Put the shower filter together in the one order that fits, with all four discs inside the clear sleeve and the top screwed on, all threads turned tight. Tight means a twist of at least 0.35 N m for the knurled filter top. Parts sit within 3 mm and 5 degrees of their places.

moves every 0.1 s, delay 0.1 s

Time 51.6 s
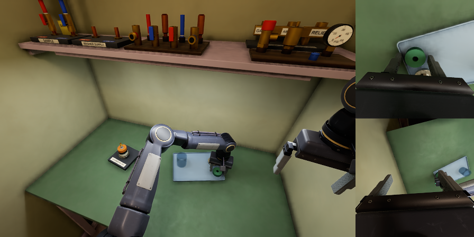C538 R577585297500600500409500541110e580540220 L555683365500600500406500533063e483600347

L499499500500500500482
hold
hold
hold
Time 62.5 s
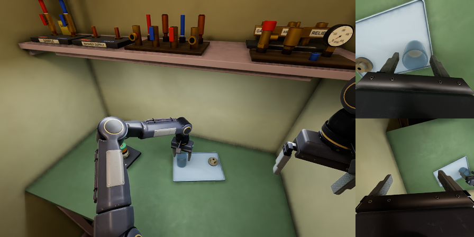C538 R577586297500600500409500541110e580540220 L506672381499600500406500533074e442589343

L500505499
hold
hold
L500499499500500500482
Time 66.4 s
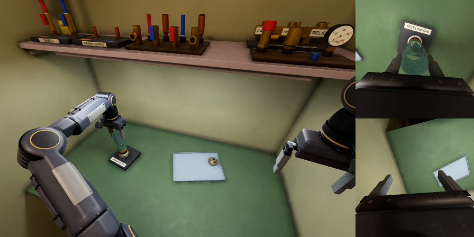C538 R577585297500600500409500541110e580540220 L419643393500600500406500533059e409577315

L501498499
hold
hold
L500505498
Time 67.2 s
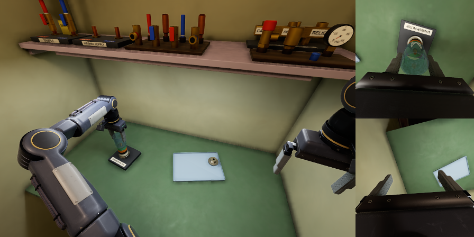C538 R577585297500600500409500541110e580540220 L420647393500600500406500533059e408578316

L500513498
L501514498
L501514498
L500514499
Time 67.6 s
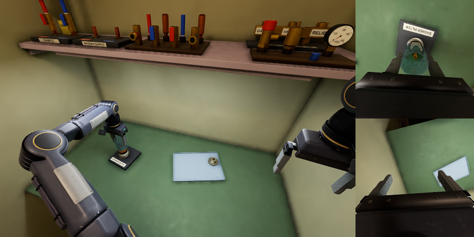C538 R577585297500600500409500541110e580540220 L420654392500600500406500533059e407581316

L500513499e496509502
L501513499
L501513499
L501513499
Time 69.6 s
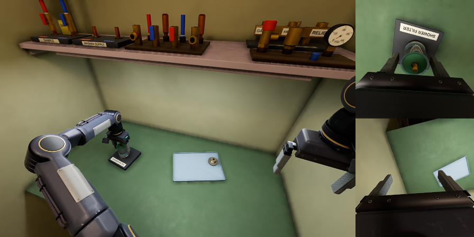C538 R577585297500600500409500541110e580540220 L420667393500600500406500533074e405587319

hold
L501490498
L502479498
L507466498
L515459498501500500474
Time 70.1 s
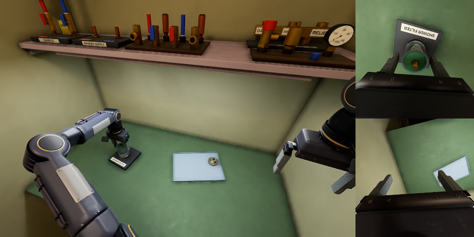C538 R577585297500600500409500541110e580540220 L420663392500600500406500533074e406584318

L531466497e510484499
L545481496
L552495496
L555503495
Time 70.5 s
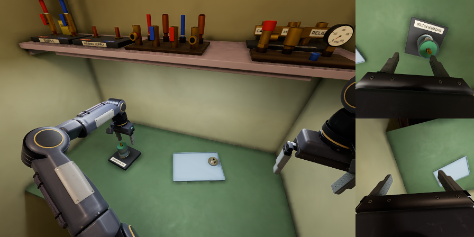C538 R577585297500600500409500541110e580540220 L432650392500600500406500533068e410577317

L554508495e514503516
L552509495e515506518
L554509495e518506519
L554509495e521506520
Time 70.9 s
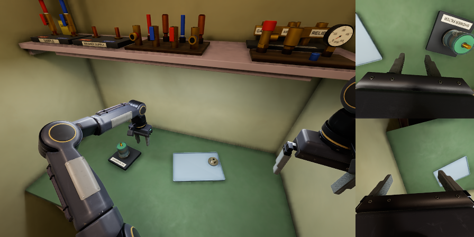C538 R577585297500600500409500541110e580540220 L456653390500600500406500533048e417577324

L553509495e523508521
L553509496
L553509496
L554509495
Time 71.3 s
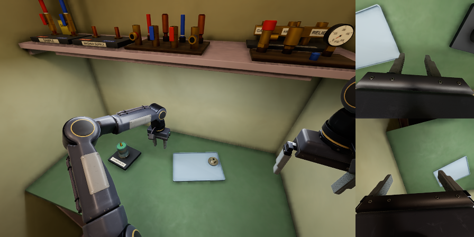C538 R577585297500600500409500541110e580540220 L479657388500600500406500533048e427580332

L552509495e531513520
L552509496
L552509496
L554509495
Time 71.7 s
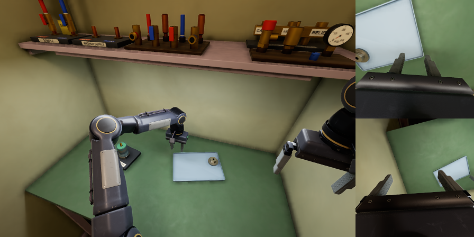C538 R577585297500600500409500541110e580540220 L502661387500600500406500533048e441585341

L554509495e542516514
L553509496e542518511
L552509496e545517508
L552510496e547517505
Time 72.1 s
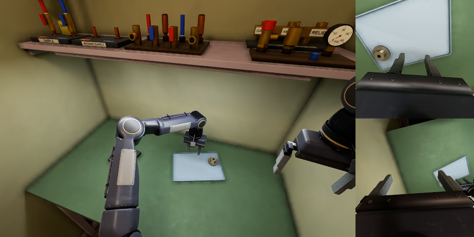C538 R577585297500600500409500541110e580540220 L526666385500600500406500533048e459591346

L551511495e547518502
L546513496
L533513497
L520512498
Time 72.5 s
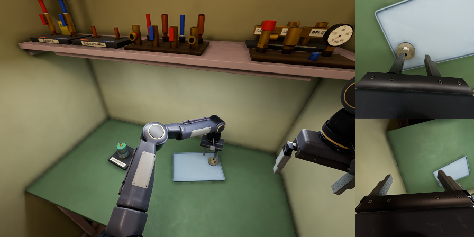C538 R577585297500600500409500541110e580540219 L548671384499600500406499533048e480599347

L509507499
hold
hold
L499499499
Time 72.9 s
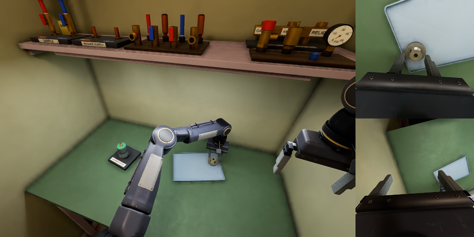C538 R577585297500600500409500541110e580540219 L553675383500600500406500533048e485602347

hold
hold
L498499500
hold
hold
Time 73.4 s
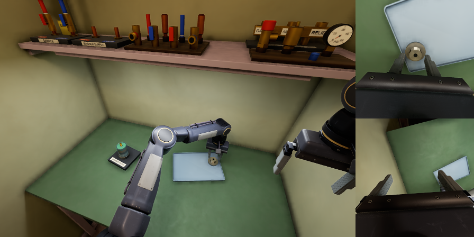C538 R577585297500600500409500541110e580540219 L553675383500600500406500533048e485602347

hold
L499506499500504500500
L499512499500508500500
L499513500500511500500
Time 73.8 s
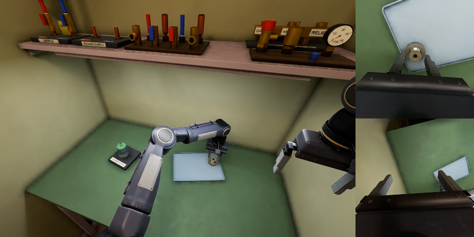C538 R577585297500600500409500541110e580540220 L553677383500600500407500537048e485602347

L500511500500511500500
L500510499500509500500
L499508499500506500500
L499504499
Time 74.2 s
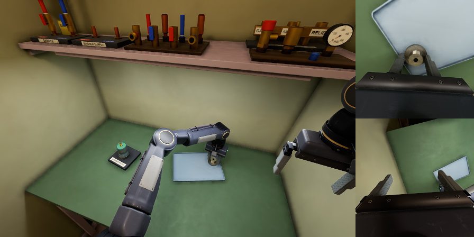C538 R577585297500600500409500541110e580540219 L553682383500600500413500550048e485605347

hold
hold
L499499500500500500479
hold
L500499499
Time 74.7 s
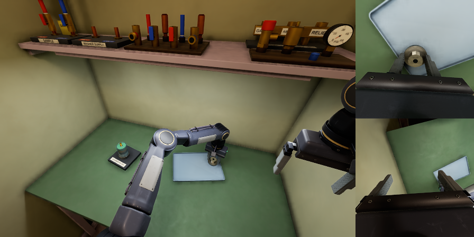C538 R577585297500600500409500541110e580540219 L553683384500600500414500551048e485606347

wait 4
L499499499500500500494
hold
hold
L499491499
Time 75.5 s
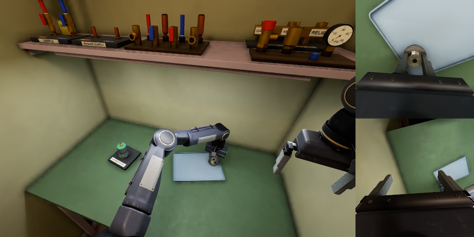C538 R577585297500600500409500541110e580540219 L553682383500600500414500551032e486606347

L498480499
L495467500500497499500e492486499
L488459501500493500500e486481498
L473460502500490500500
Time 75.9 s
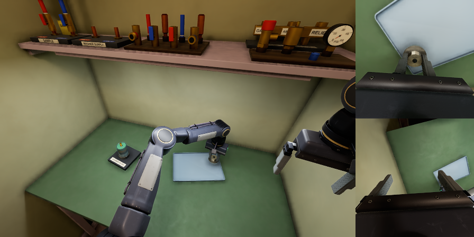C538 R577585297500600500409500541110e580540219 L552675383500600500413500550032e484602347

L460466501500489500500
L451476502500487500500
L448485502499486500500e457483497
L447490503499485500500e456487495
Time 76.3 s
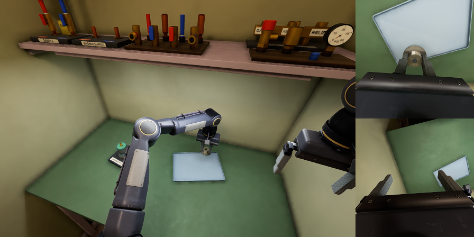C538 R577585297500600500409500541110e580540219 L537660385500600501406500534032e469590346

L446491503500485500500e457486491
L446491502500484500500e460485488
L446491502500483500500e462485486
L445491503500483500500e465485484
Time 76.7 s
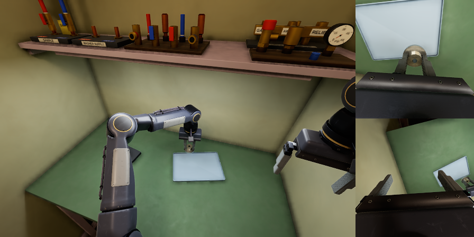C538 R577585297500600500409500541110e580540220 L513656386500600500401500511032e450583342

L445492503500483501500e467488483
L445492503500482501500
L447492502500482500500
L446491502500483500500
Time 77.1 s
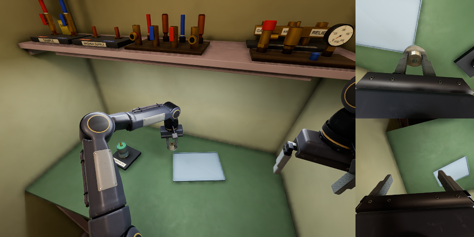C538 R577585297500600500409500541110e580540220 L489653388500600500401500485032e435577334

L445491503500483500500
L446492503500483500500e479494482
L447492503500484500500e481496484
L447491502500484501500e484495485
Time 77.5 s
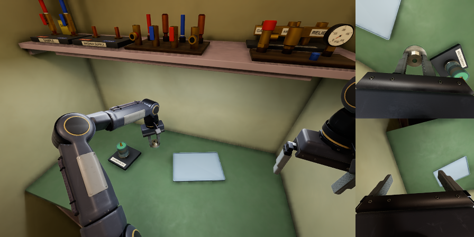C538 R577585297500600500409500541110e580540220 L466650390500600500409500459032e424573325

L446491502500484501500
L445492503500486500500
L447493503500487500500
L447495502500487501500
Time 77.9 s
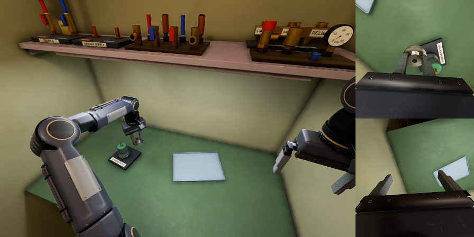C538 R577585297500600500409500541110e580540220 L442647391500600500420500440032e418571319

L453498502500489501500e489507495
L465504501500493500500
L479509500500496500500
L490506499
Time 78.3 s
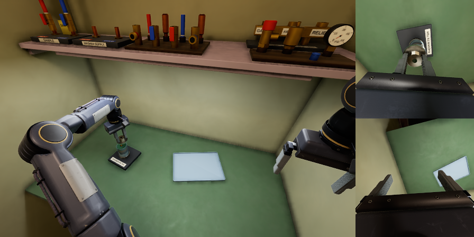C538 R577585297500600500409500541110e580540220 L423646392500600500431500428032e413573316

hold
L501498499
hold
hold
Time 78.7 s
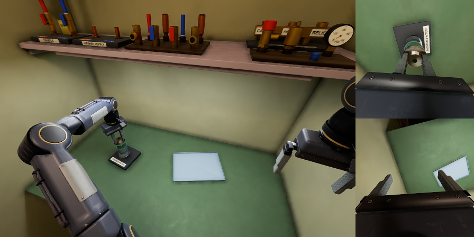C538 R577585297500600500409500541110e580540220 L419649393500600500432500427032e413574316

hold
hold
L502498498
hold
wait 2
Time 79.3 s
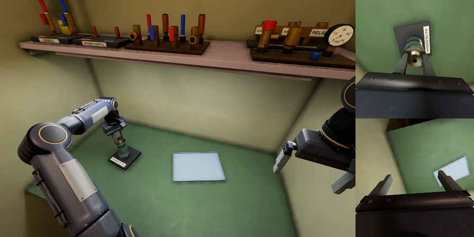C538 R577585297500600500409500541110e580540220 L420649392500600500432500427032e413574316

L501503499
L501507499
L500509499
L500509499
